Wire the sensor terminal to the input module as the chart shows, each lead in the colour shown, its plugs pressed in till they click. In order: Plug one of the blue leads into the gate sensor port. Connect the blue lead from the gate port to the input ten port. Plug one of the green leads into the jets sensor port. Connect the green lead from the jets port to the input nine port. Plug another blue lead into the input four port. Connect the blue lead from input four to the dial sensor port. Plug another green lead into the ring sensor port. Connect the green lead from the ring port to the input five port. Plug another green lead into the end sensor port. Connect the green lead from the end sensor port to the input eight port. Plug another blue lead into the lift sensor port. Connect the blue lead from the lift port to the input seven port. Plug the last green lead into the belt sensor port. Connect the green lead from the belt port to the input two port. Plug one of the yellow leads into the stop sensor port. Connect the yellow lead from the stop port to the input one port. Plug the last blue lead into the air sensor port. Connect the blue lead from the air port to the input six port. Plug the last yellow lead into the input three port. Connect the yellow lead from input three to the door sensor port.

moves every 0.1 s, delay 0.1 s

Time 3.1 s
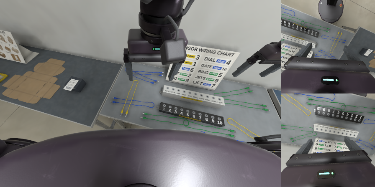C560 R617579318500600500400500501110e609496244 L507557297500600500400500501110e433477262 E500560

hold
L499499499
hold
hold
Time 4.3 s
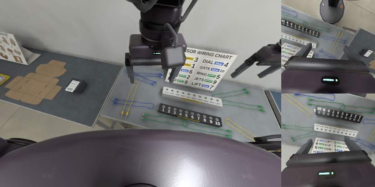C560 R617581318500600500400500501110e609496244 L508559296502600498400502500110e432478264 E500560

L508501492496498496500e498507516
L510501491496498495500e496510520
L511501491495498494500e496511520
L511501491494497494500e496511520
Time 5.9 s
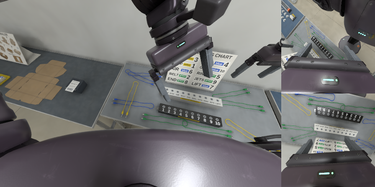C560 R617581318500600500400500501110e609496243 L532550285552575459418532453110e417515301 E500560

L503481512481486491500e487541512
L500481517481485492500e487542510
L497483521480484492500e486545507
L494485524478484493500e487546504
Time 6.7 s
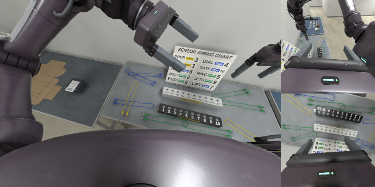C560 R617581318500600500400500501110e609496243 L530537304585533459456502410110e406549304 E500560

L476505540475482495500e486540484
L473510541475482496500e487539481
L469515541474482497500e487536478
L466521540473482497500e487533476
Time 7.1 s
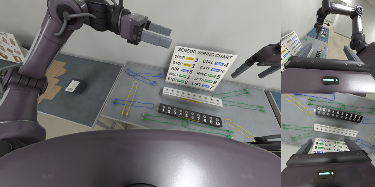C560 R617581318500600500400500501110e610496243 L520539322596514475480468407110e400567297 E500560

L463526539474482497500e488531473
L461530536474482498500e488527472
L459534532474483498500e488523471
L457537529475483498500e489520470
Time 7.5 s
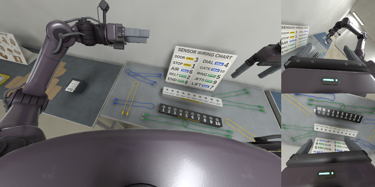C560 R617581318500600500400500501110e610496243 L504551340600505499503433426110e394581284 E500560

L456539525476483499500e490517469
L456541521476483499500e490513470
L455542517476484499500e490510470
L454542512477484500500e491507471
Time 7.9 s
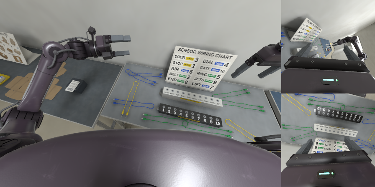C560 R617581318500600500400500501110e610496243 L485568352597507523516410459110e388589270 E500560

L455542508479484500500e491504472
L456541505480485500500e491501473
L457539502480486501500e492499476
L458537499481486501500e493498477
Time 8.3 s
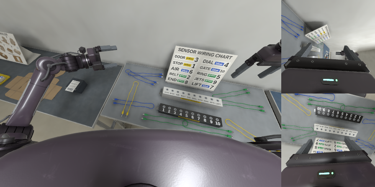C560 R617581318500600500400500501110e610496243 L462590357588520543521402501110e383590253 E500560

L460535496483486501500
L462533493484487501500
L464530492485488501500
L466527491486489501500
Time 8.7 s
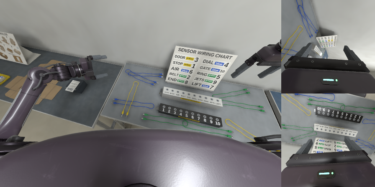C560 R617581318500600500400500501110e610496244 L447604356579532553520406528110e380589245 E500560

L468525491487489502500
L471522490488490502500
L473519490489491501500e494490490
L476517490490492501500e494489491
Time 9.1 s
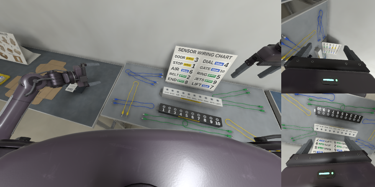C560 R617581318500600500400500501110e610496244 L431616352568546557514415551110e378585237 E500560

L478515490492492502500e496492492
L480513491493493502500e497493493
L484511492493494501500e497493496
L486509493494495501500e497494497
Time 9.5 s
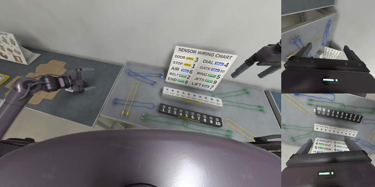C560 R617581318500600500400500501110e610496244 L421623349560555558509423563110e376582233 E500560

L488507493496496501500e497495497
L491505494497497501500
L494503495497498501500
L496502496498498500500
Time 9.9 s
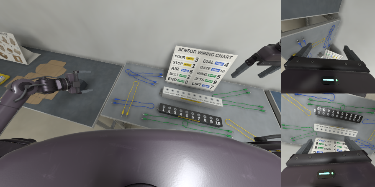C560 R617581318500600500400500501110e610496244 L417625347556559558507427568110e375580231 E500560

hold
L499500499
L500499499
hold
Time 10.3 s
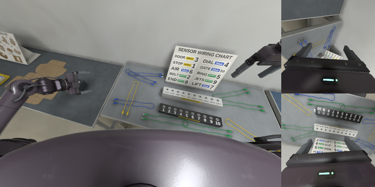C560 R617581318500600500400500501110e610496244 L415626346555560558505428569110e375580231 E500560

hold
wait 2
L500499498
L500499497
hold
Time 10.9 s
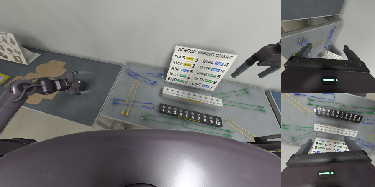C560 R617581318500600500400500501110e610496244 L416626346555560558506428569110e375580230 E500560

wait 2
R500500499
R498503500501498501500
R496508503501496503500
R494513505502494504500e511512505
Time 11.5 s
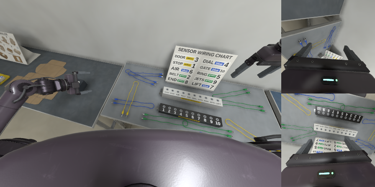C560 R616582319499600500400499498110e611497244 L416626346555560558506428569110e376580230 E500560

R491517508503491505500e515518504
R487521510504489507500e517522505 L501499499
R484525511506488508500e518526504
R482527512507487509500e519531503
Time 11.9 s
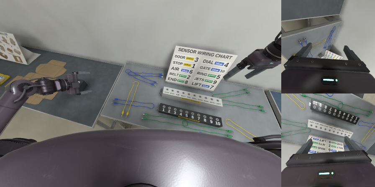C560 R611591323489599504402490484110e618507246 L416626346555560558506428569110e376580230 E500560

R479527513508487510500e519536503
R477528514510487511500e519541502
R476527515512488511500e517544500
R475526514513489511500e515546496
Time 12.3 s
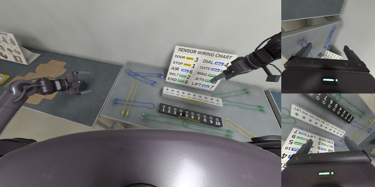C560 R603601329474596512408480465110e625520246 L416626346555560558506428569110e376580230 E500560

R475524514514490511500e512549495
R477522514515492510500e508548493
R480520512515494509500e504548492
R481517511515496508500e502548490
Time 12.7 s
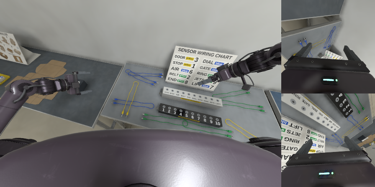C560 R591614337455585528420475445110e630547242 L416626346555560558506428569110e375580230 E500560

R485515510514498508500
R489515508513500507500
R492511508513502505500
R495510506511503504500e491536486
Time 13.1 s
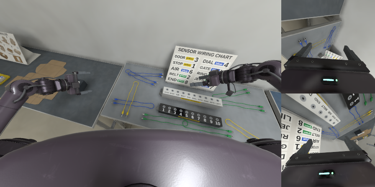C560 R586620342446573541424478439110e629561238 L416626346555560558506428569110e375580230 E500560

R497509504509503503500e490531488
R498508503508503502500e491524490
R500507502506503501500e492519491
R501505500504502501500e493516494
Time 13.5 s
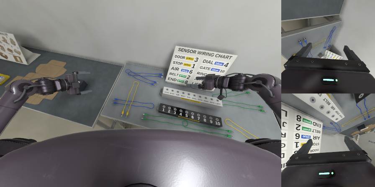C560 R584625345445563554422484439110e625575232 L416626346555560558506428569110e375580231 E500560

R501503500503502501500
hold
hold
hold
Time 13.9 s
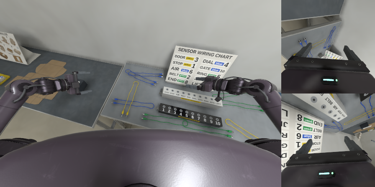C560 R585626345446560558421486441110e623580230 L416626346555560558506428569110e375580231 E500560

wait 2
R499499497
hold
R500499498
hold
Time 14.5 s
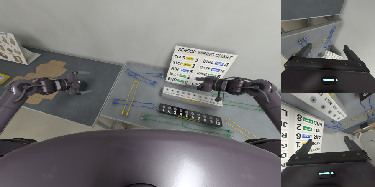C560 R585626345446560558421486441110e623580229 L416626346555560558506428569110e375580231 E500560

hold
B501499499
B504494497
B509485492
B514475487
